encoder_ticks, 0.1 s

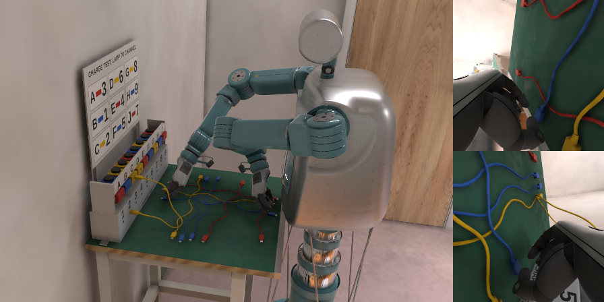R joints 87 21 -121 84 42 -9 -4, 546 -14 22, 57 7 -82, -12 99 -1, 10, tips 17 29 106, 18 64 108, 6 43 74. L joints 83 -22 -125 82 115 -95 172, 181 -7 20, -57 8 -82, -14 -99 0, 10, tips 17 -29 106, 17 -65 108, 7 -43 74. Torso joints 317. Base. Camera 155 1277 847, 13 -89 -43, -98 -17 5
3037,2289,675,2999,2528,1950,2002,10,17,29,106,18,64,108,6,43,74,2988,1801,629,2980,3354,963,4005,10,17,-29,106,17,-65,108,7,-43,74,317,0,0,2048

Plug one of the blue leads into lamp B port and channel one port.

3012,2284,679,2975,2516,1960,1997,10,17,29,107,17,65,108,6,43,75,2950,1810,632,2957,3317,948,4000,10,16,-29,106,17,-65,107,7,-43,74,317,0,0,2048
